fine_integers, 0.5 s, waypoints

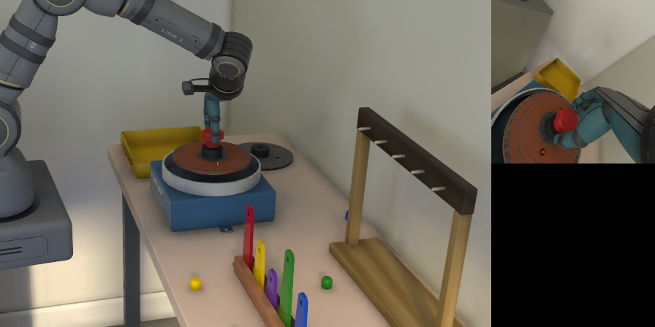R 478 36 159, 0 0 -100, 20 98 0, 50, tips 13 8 105, 18 71 106, 3 71 105. Base. Camera -46 -1359 742, 36 84 -40, 93 -37 5
47771,3561,15880,-3222,-31240,-55,5005,1296,802,10452,1756,7061,10568,325,7073,10509,0,0,0

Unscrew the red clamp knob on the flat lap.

47672,3478,15851,-18331,-25501,-9,5026,1227,822,10453,1750,7064,10568,326,7059,10505,-1,3,0
